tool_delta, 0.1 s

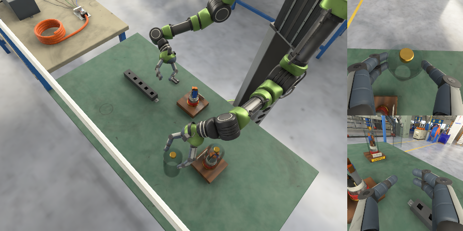R -20 859 734, -9 27 -96, -97 -23 2, 31, tips 0 -25 145, 12 23 147, -12 24 147. L 23 790 284, -59 64 -49, -64 0 77, 66, tips 0 42 145, 12 -42 147, -12 -41 147. Base. Camera 1039, 2 86 51, 100 -3 0

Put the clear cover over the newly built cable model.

R500500500500500500501t500500500i500499500m500500500 L486540436490500508485t500485498i500513499m500513498 B500500500
